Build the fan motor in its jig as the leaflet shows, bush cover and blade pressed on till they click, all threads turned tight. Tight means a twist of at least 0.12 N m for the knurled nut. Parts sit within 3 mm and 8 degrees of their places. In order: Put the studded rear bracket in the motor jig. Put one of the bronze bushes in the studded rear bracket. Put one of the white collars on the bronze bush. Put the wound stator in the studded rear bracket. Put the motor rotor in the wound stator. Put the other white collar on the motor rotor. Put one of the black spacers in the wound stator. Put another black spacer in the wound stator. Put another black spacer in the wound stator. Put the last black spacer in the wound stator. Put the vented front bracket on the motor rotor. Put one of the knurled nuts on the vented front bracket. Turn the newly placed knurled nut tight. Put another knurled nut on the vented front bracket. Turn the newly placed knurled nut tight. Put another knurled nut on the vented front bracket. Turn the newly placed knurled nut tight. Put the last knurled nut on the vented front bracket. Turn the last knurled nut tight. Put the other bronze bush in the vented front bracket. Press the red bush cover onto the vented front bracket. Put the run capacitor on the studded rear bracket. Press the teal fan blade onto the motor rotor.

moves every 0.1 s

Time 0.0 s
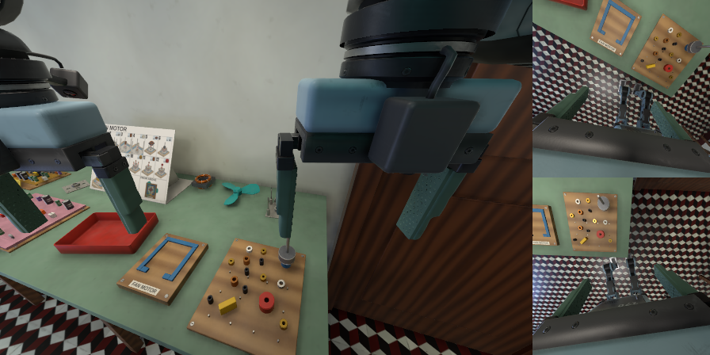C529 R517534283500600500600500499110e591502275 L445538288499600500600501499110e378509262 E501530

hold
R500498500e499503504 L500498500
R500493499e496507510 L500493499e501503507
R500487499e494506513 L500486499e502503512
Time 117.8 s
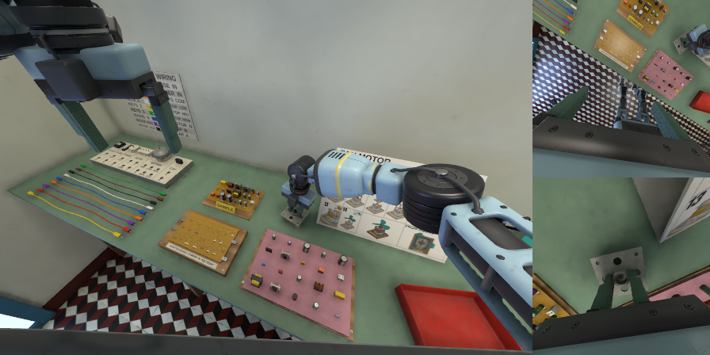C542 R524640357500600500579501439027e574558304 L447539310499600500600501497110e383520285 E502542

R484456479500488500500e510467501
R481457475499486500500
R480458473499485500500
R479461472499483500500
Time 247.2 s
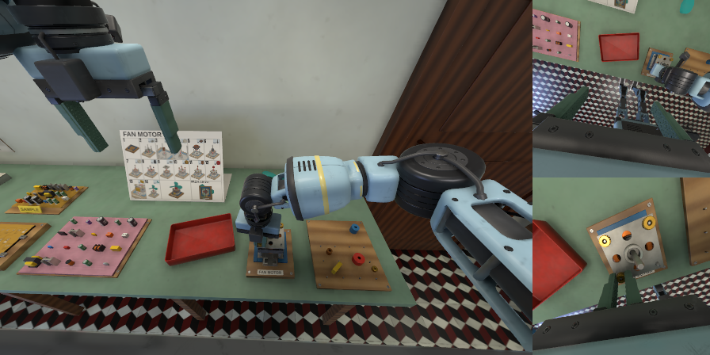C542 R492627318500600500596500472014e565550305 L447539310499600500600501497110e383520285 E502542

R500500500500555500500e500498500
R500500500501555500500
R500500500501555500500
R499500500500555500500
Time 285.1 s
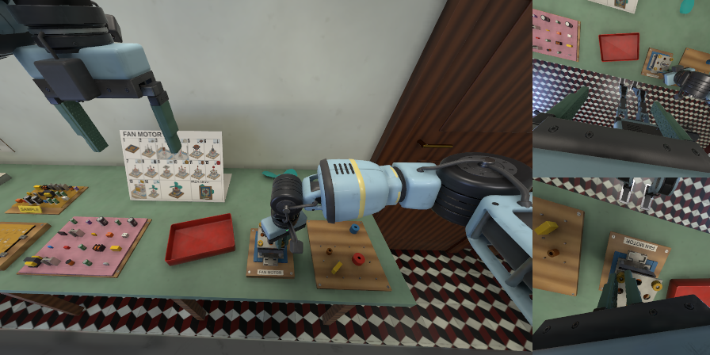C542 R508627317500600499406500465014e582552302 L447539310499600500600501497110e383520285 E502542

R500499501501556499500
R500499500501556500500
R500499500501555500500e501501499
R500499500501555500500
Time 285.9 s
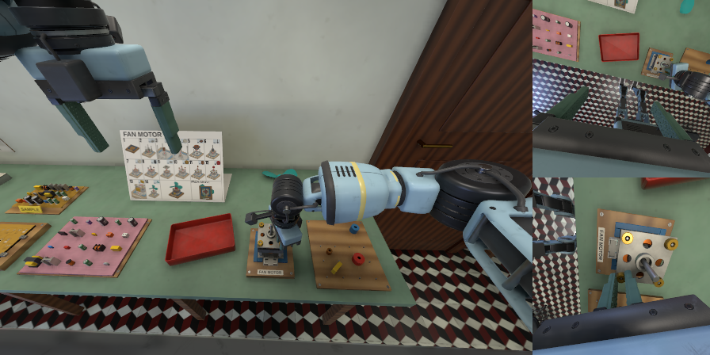C542 R508628317499600500475500597014e583556302 L447540310499600500600501497110e383520285 E502542

R500499500500520499500
R500499500500505499500
hold
R500499500500500500500
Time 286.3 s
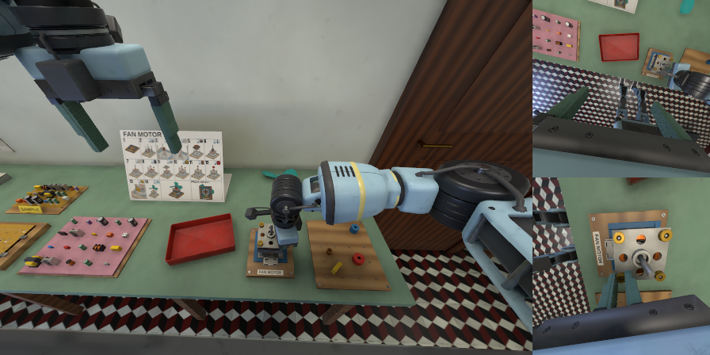C542 R508628317500600500484500599014e582556302 L447539310499600500600501497110e383520285 E502542

R500499500500500500510
R500499500500500500509
hold
hold
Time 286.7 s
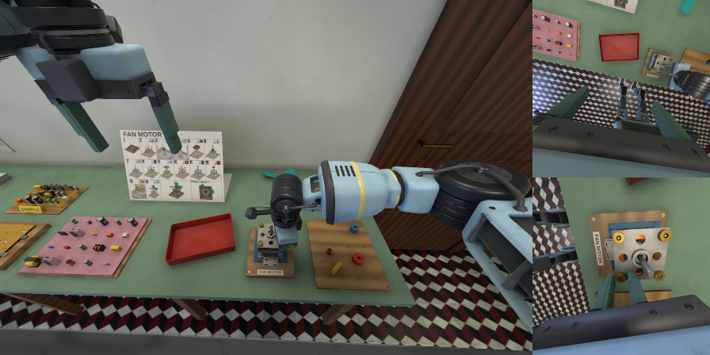C542 R508627317500600500484500599023e582556302 L447539310499600500600501497110e383520285 E502542

R501500500500487500500
R500500500500464500500
R500500500500449500500
R500500500499445500500
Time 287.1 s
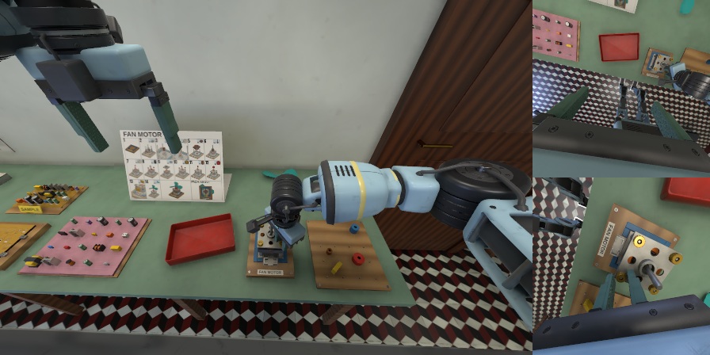C542 R508627317500600500434500575023e582555302 L447539310499600500600501497110e383520285 E502542

R500500500499444500500e498494501
R500500500500444500500
R500500500500443500500
R500500500499443500500
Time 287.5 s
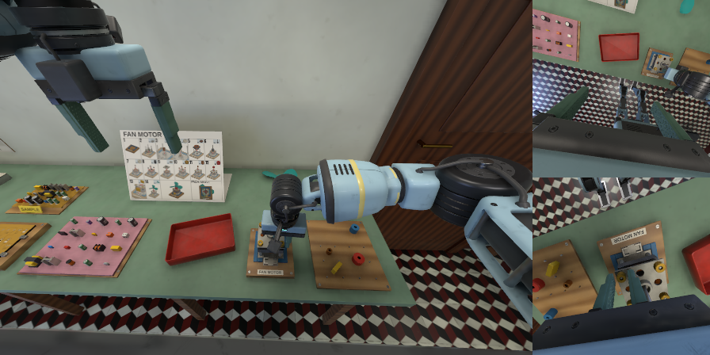C542 R508627317500600500400500499023e582553302 L447540310499600500600501497110e383520285 E502542

R500500500499444500500
R500500500500444500500e499494501
R500500500500444501500
R500500500499444500500
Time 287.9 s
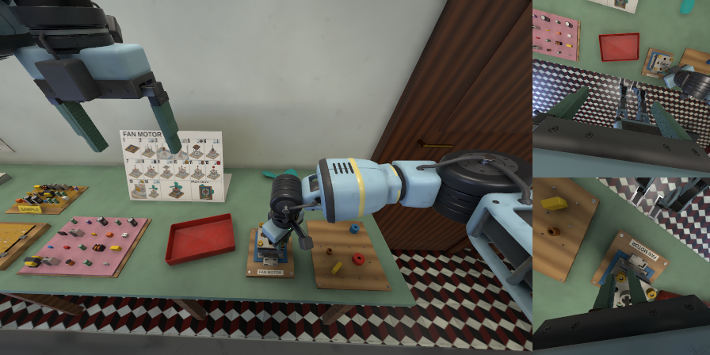C542 R508627317500600500435500424023e581551303 L447539310499600500600501497110e383520285 E502542

R500500500499443500500
R500500500500443500500
R500500501500444500500e499494500
R500500500499444500500
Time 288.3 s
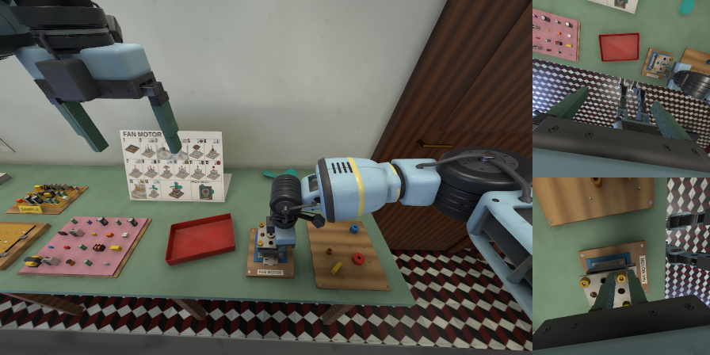C542 R508627318501600500515500401023e581550303 L447539310499600500600501497110e383520285 E502542

R500499500499444500500
R500500500500444500500
R500500500500443500500
R500500500499444500500
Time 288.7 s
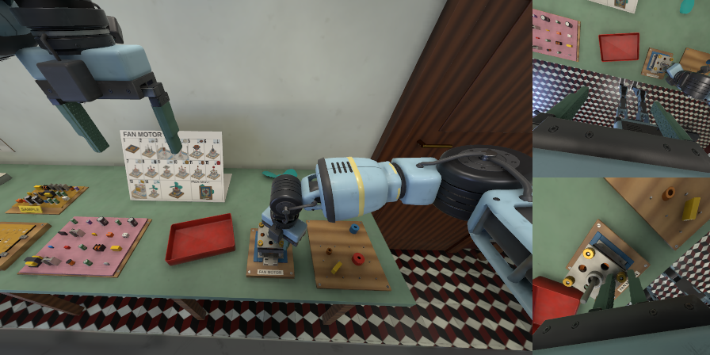C542 R508628317500600501585500447023e581549303 L447540310499600500600501497110e383520285 E502542

R500500500499444500500e499496500
R500500500500443500500
R500500500500457500500
R500500500499480500500
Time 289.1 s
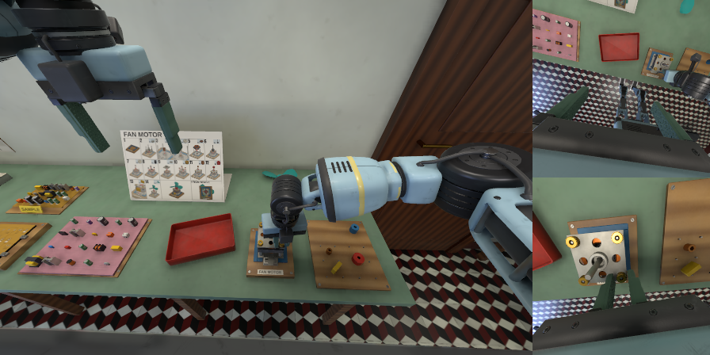C542 R508628318500600501599500514023e580548303 L447540310499600500600501497110e383520285 E502542

hold
R500500500
R500500500500500500500
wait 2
R500500500500500500487
hold
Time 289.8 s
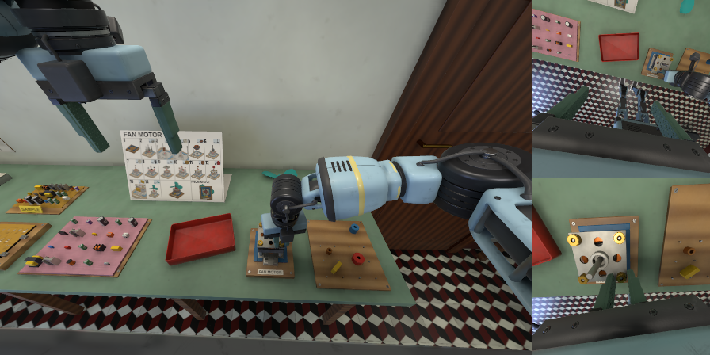C542 R508628318500600500599500516015e580549303 L447540310499600500600501497110e383520285 E502542

hold
R500500500500500500494
R500500500500513500500
R500500500501535500500
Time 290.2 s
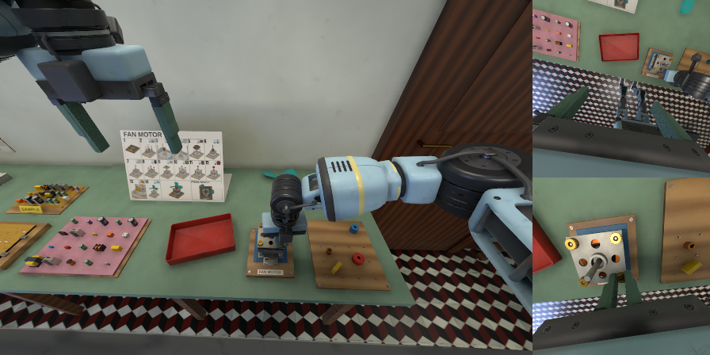C542 R508628318500600500600500501014e581549303 L447540310499600500600501497110e383520285 E502542

R500500500501550500504e500500501
R500500500500554500500
R500500500500555500500
R500500500501555500500
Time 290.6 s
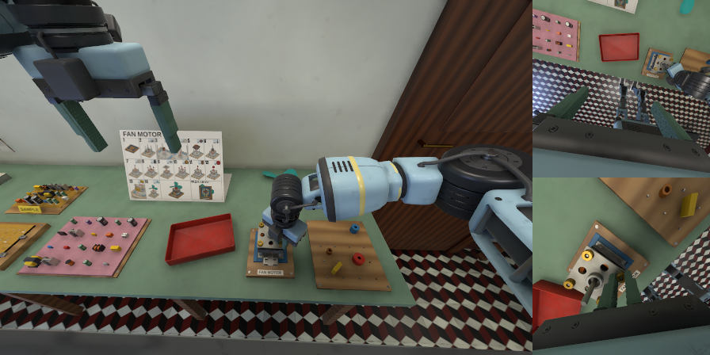C542 R508627317500600500568500427014e581549303 L447539310499600500600501497110e383519285 E502542

R500500500501555500500e500500499
R500500500501555500500
R500500500501555500500
R500500500501556500500
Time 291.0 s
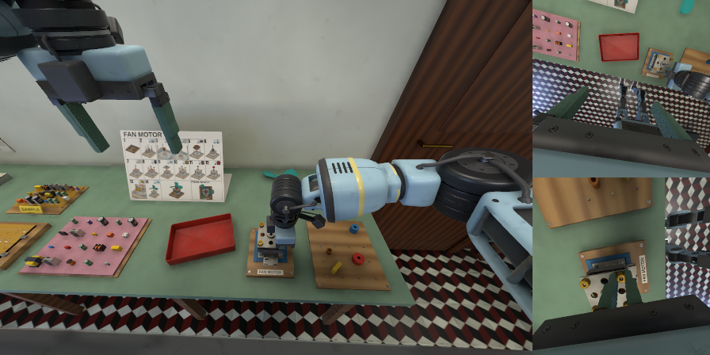C542 R508628317501600500491500400014e581551303 L447540310499600500600501497110e383520285 E502542

R500500500501556500500e501501500
R500500501501556500500
R500500501501555500500
R500500501501555500500
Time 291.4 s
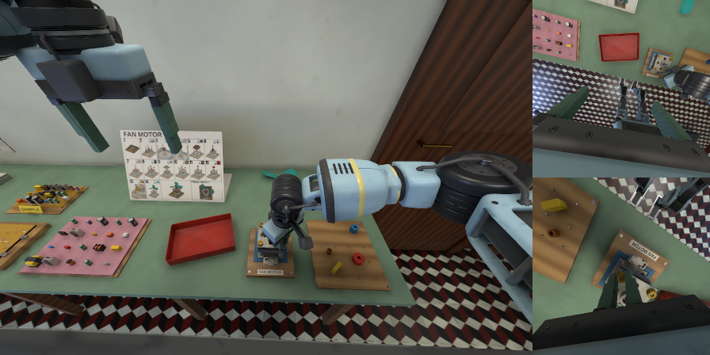C542 R508628317500600500420500440014e581552303 L447540310499600500600501497110e383520285 E502542

R500500500501555500500e501501500
R500500500501555500500
R500500500500555500500
R501500500500556500500
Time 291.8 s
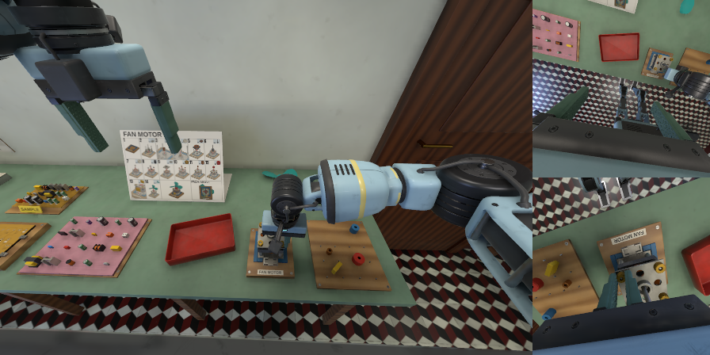C542 R508627317500600500402500519015e582553302 L447539310499600500600501497110e383520285 E502542

R501500500500544500500
R501500500500522499500
hold
hold
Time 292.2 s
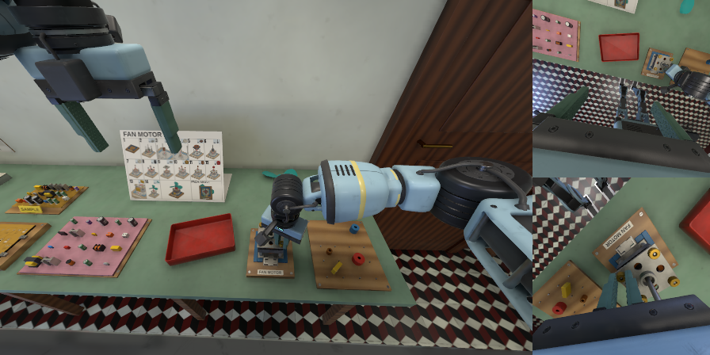C542 R508627317500600500412500547015e582554302 L447539310499600500600501497110e384520285 E502542

R500500500500513500500e499497500
R500500500500526500500
R500500500500531500500
R500500500500528500500
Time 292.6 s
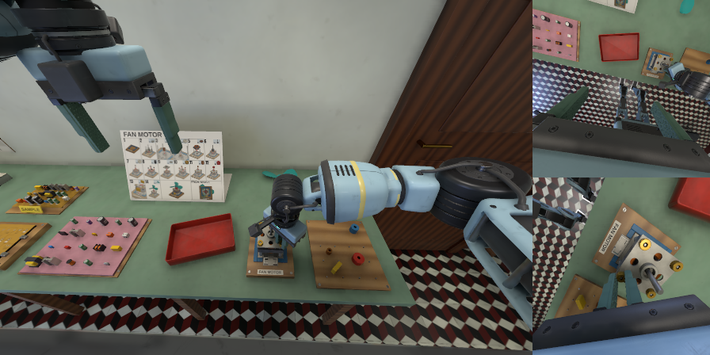C542 R508628318500600500434500575014e582555302 L447540310499600500600501497110e383520285 E502542

R500500500500518500500
hold
hold
hold
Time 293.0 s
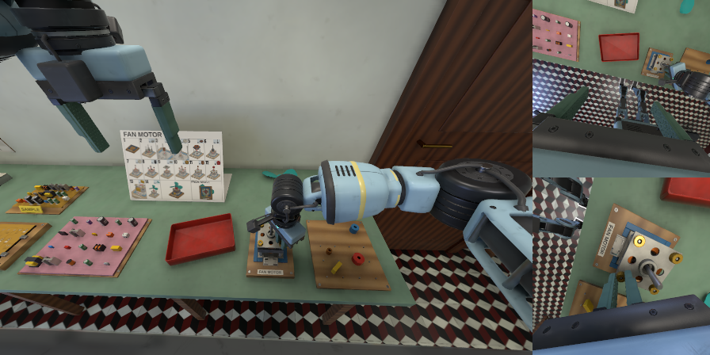C542 R508628318499600500442500582014e583555302 L447540310499600500600501497110e383520285 E502542

R500500500500501500510
R500500500500501500509
hold
hold
R500497500
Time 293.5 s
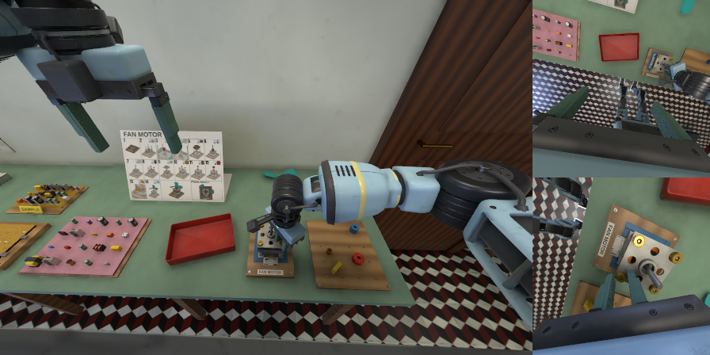C542 R508628318499600500443500582023e583555302 L447540310499600500600501497110e383520285 E502542

R500492500
R509486501500502500500
R526482502500506500500
R541488504500510500505
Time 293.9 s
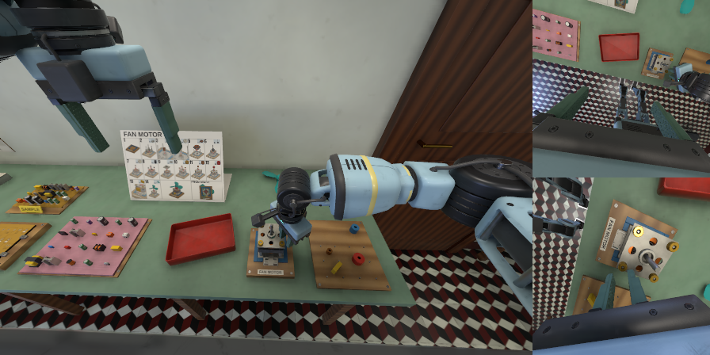C542 R514622318500600500446500584023e588552301 L447540310499600500600501497110e384520285 E502542

R550502505500513500500e541496483
R552514505500514499500e540501481
R552521505500513499500e537507479
R547526505500512500500e532510479
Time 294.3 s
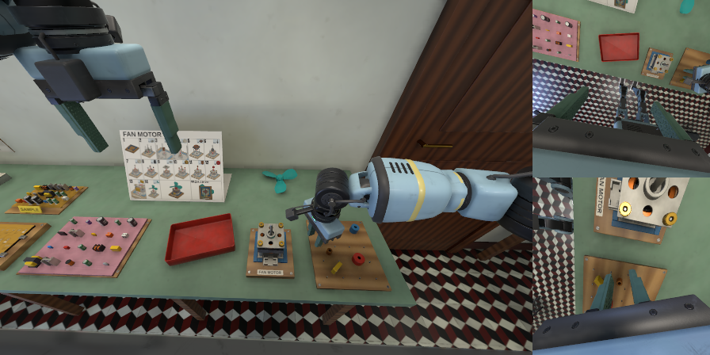C542 R536626320500600500464500593028e606552292 L447539310499600500600501497110e383520285 E502542

R541530504500511500500
R530528503500507499500
R517522502500504499500
R507515500500502500500
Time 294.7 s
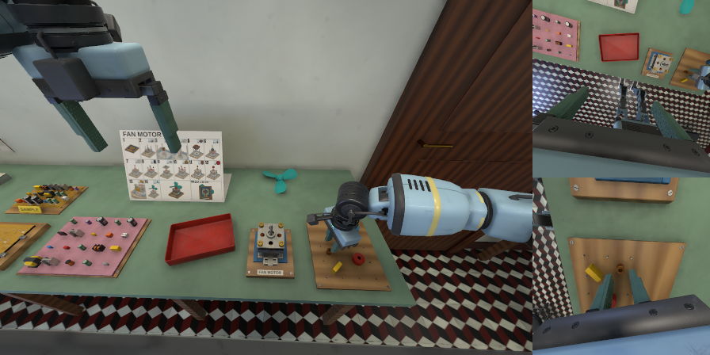C542 R549638322500600500476500597028e613557286 L447539310499600500600501497110e383519285 E502542

R502508500
hold
R500501500
hold
